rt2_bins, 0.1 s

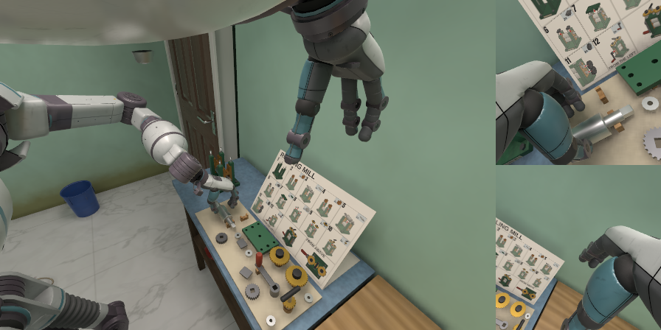R 579 -381 565, 0 0 -100, 100 0 0, 119, tips 21 -14 152, 30 130 154, 6 130 155. L 589 43 77, 0 0 -100, -100 2 0, 48, tips 22 -24 153, 33 -92 155, 9 -92 154. Camera 311 -566 721, 46 70 -56, 83 -55 -1

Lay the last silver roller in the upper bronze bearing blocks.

0 128 128 128 128 128 128 0 128 128 128 128 128 128 128 128 128 128 128 121 128 128 128 152 128 128 128 128 128 128 128 128 128
